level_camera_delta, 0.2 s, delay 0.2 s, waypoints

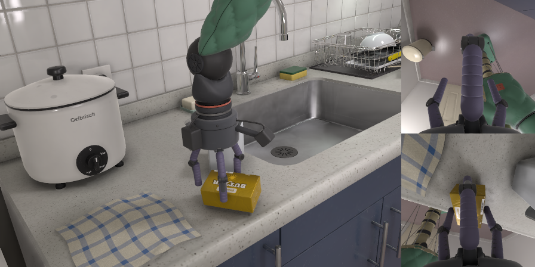R 4 382 646, 0 100 0, -11 0 99, 76. L -144 171 72, 0 100 0, 15 0 99, 102. Camera 1272, -3 39 92, 100 9 0

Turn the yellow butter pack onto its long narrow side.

R500490503544500481490 L500500500500500500500
